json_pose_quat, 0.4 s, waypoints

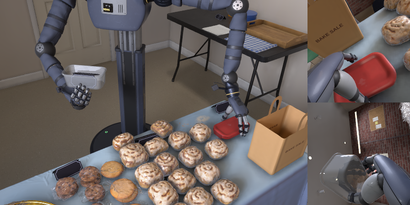R 500 -5 282, -4 50 86, 100 8 0, 69, tips 15 6 124, 21 90 125, 4 90 125, -13 90 122, -28 86 109. L 318 602 23, 12 -12 -99, -72 -70 0, 96, tips 12 16 121, 22 -113 121, 4 -115 124, -10 -43 56, -22 -42 51. Camera 1399 461 835, -81 -17 -55, -21 98 1
{"right": {"position": [0.500, -0.005, 0.282], "rotation": [0.709, -0.178, -0.192, -0.655], "gripper": 0.069, "thumb": [0.015, 0.006, 0.124], "index": [0.021, 0.090, 0.125], "middle": [0.004, 0.090, 0.125], "ring": [-0.013, 0.090, 0.122], "little": [-0.028, 0.086, 0.109]}, "left": {"position": [0.318, 0.602, 0.023], "rotation": [0.031, 0.917, -0.389, 0.078], "gripper": 0.096, "thumb": [0.012, 0.016, 0.121], "index": [0.022, -0.113, 0.121], "middle": [0.004, -0.115, 0.124], "ring": [-0.010, -0.043, 0.056], "little": [-0.022, -0.042, 0.051]}}

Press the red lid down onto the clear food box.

{"right": {"position": [0.500, -0.005, 0.283], "gripper": 0.054, "thumb": [0.017, 0.049, 0.115], "index": [0.020, 0.065, 0.123], "middle": [0.004, 0.077, 0.124], "ring": [-0.013, 0.084, 0.122]}, "left": {"position": [0.317, 0.602, 0.023], "gripper": 0.081, "thumb": [0.015, -0.008, 0.128], "index": [0.023, -0.095, 0.128], "middle": [0.006, -0.096, 0.126], "ring": [-0.010, -0.040, 0.063], "little": [-0.021, -0.039, 0.057]}}
